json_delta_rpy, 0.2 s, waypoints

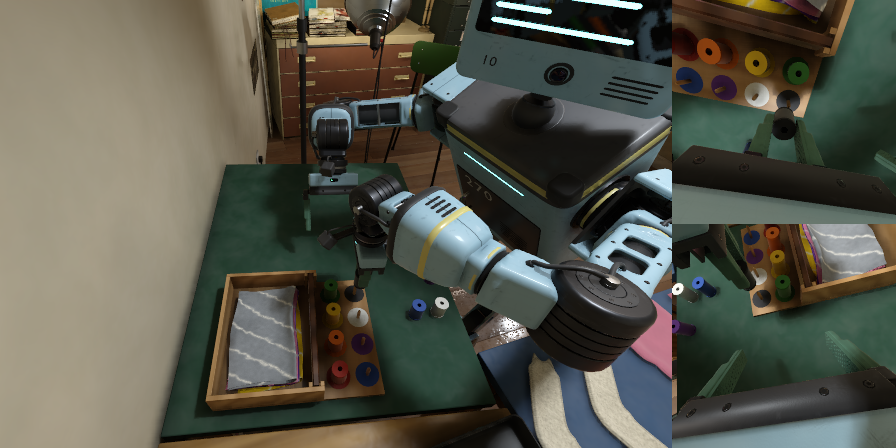R 491 -128 101, 20 53 -83, 93 -36 0, 110. L 498 22 91, 0 0 -100, -37 -93 0, 29. Base. Camera 760 344 643, -36 -61 -70, -89 45 6

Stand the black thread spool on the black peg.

{"right": {"position": {"x": -0.2, "y": 0.3, "z": 0.0}}, "left": {"position": {"x": 4.6, "y": -8.2, "z": -13.0}, "rotation": {"roll": -0.2, "pitch": -0.3, "yaw": 0.0}, "grip": 0.00}, "base": {"forward": 0.1, "left": -0.2, "turn_left": 0.0}}
